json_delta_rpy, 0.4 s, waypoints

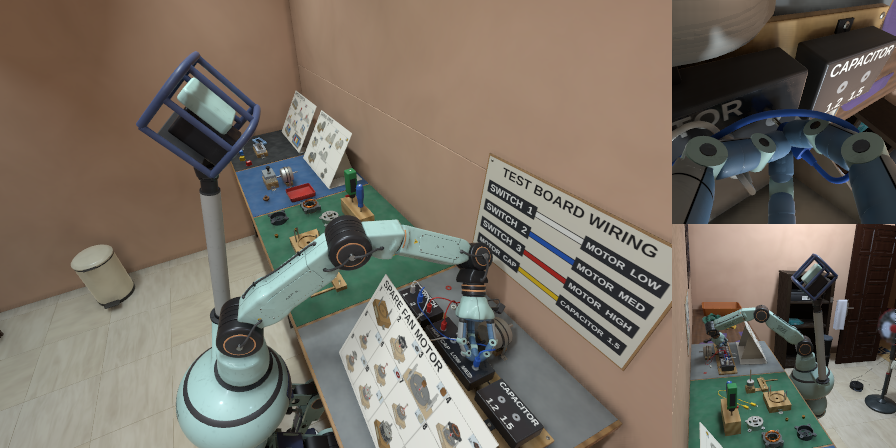R 520 -241 82, -28 -64 -72, -28 -66 69, 0, tips 0 -3 142, 11 2 145, -10 3 145. Base. Camera 101 -639 899, 18 78 -59, 95 -29 -9

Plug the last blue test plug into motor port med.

{"arm": {"position": {"x": 0.0, "y": 0.0, "z": -5.0}, "rotation": {"roll": 0.1, "pitch": 0.0, "yaw": 0.0}, "thumb": {"thumb_x": 0.0, "thumb_y": 3.5, "thumb_z": -2.0}, "index": {"index_x": -15.1, "index_y": -4.6, "index_z": -8.3}, "middle": {"middle_x": 15.4, "middle_y": -6.0, "middle_z": -8.5}}}
